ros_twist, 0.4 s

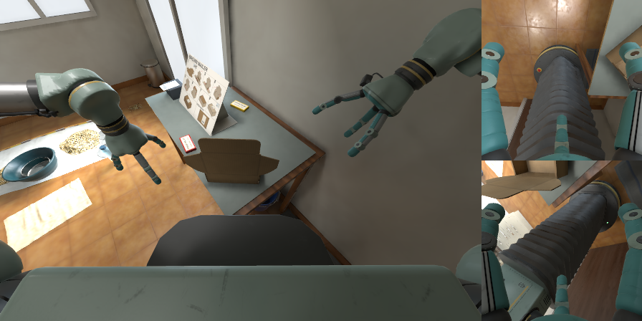R 417 -277 362, -10 54 -84, -58 -71 -39, 142, tips 0 -82 147, 71 41 147, -71 41 147. L 396 292 248, 0 0 -100, 94 -35 0, 142, tips 0 82 146, 71 -41 147, -71 -41 146. Base. Head 0 54. Camera 99 -11 666, 59 0 -81, 0 -100 -1

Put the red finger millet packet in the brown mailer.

right_twist: {linear: {x: -0.001, y: 0.017, z: 0.004}, angular: {x: -0.01, y: 0.00, z: 0.00}}
right_gripper: {position: 0.142}
right_thumb: {thumb_x: 0.000, thumb_y: 0.000, thumb_z: 0.000}
right_index: {index_x: 0.000, index_y: 0.000, index_z: 0.000}
right_middle: {middle_x: 0.000, middle_y: 0.000, middle_z: 0.000}
left_twist: {linear: {x: -0.001, y: 0.015, z: -0.004}, angular: {x: -0.02, y: 0.00, z: 0.00}}
left_gripper: {position: 0.142}
left_thumb: {thumb_x: 0.000, thumb_y: 0.000, thumb_z: 0.000}
left_index: {index_x: 0.000, index_y: 0.000, index_z: 0.000}
left_middle: {middle_x: 0.000, middle_y: 0.000, middle_z: 0.000}
cmd_vel: {linear: {x: -0.004, y: 0.224}, angular: {z: -0.380}}
head: {pan: 0.00, tilt: 0.00}
